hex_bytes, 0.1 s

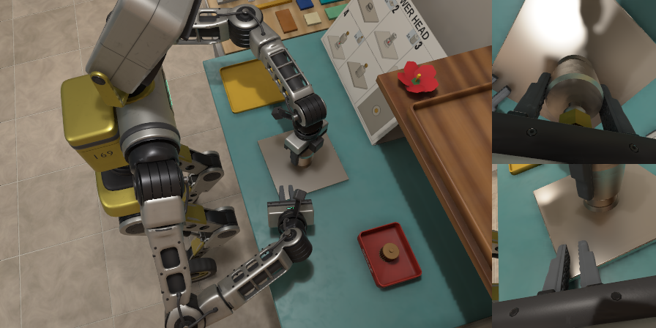R 59 1007 407, -4 53 85, 100 0 5, 13. L 109 980 506, 1 100 0, 73 0 69, 59. Base. Camera 1034, -4 90 44, 100 5 0

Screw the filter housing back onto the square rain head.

800800800800800800E148008008008008008005E1800800800
